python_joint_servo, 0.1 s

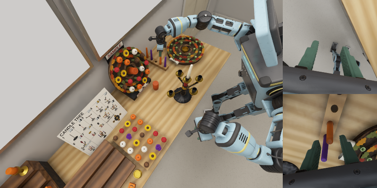R joints 126 31 -109 49 -74 86 27, 661 -338 171, 0 1 -100, -18 -98 -1, 38. L joints 128 57 -84 92 -83 105 -137, 519 361 270, 0 0 -100, 10 -99 0, 44. Torso joints 415. Base. Camera 750 533 1113, 8 -46 -88, -99 3 -11
right.servo_j([2.205, 0.536, -1.905, 0.855, -1.283, 1.493, 0.466])
right.gripper.move(0.038)
left.servo_j([2.227, 0.988, -1.472, 1.604, -1.445, 1.838, -2.398])
left.gripper.move(0.044)
torso.move(0.415)
base.move(0.000, 0.000, 0.000)

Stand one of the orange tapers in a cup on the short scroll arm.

right.servo_j([2.181, 0.534, -1.948, 0.864, -1.261, 1.439, 0.467])
left.servo_j([2.225, 0.988, -1.473, 1.605, -1.446, 1.836, -2.398])
